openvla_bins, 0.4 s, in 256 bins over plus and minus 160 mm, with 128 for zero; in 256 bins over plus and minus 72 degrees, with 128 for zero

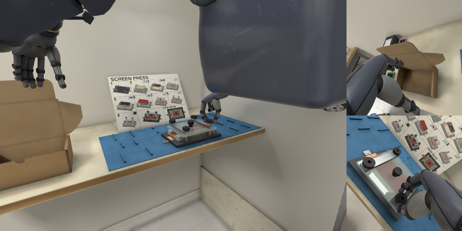R 156 18 729, 1 96 27, -75 -17 64, 21, tips 15 27 124, 24 64 126, 6 62 126, -10 42 56, -22 41 51. L -339 -87 469, 3 96 27, 90 10 -43, 96, tips 15 12 123, 21 -106 124, 4 -106 125, -13 -107 122, -28 -104 102. Camera 301, -3 -96 -27

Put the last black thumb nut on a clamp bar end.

128 133 129 128 128 128 17 128 128 128 128 128 128 128 128 128 128 128 128 128 128 128 128 128 128 128 128 128 255 128 128 128 128 128 128 128 128 128 128 128 128 128 128 128
